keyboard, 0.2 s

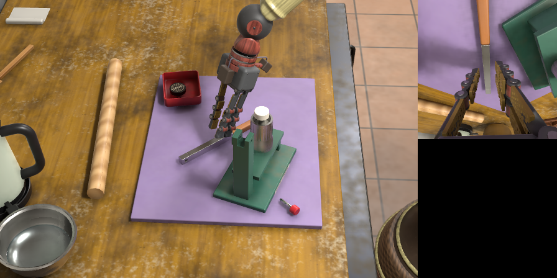R -8 1150 1260, -31 92 -23, 59 -1 -81, 29. Camera 1224, -2 69 73, 100 3 0

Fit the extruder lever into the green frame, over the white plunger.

> f12 w1
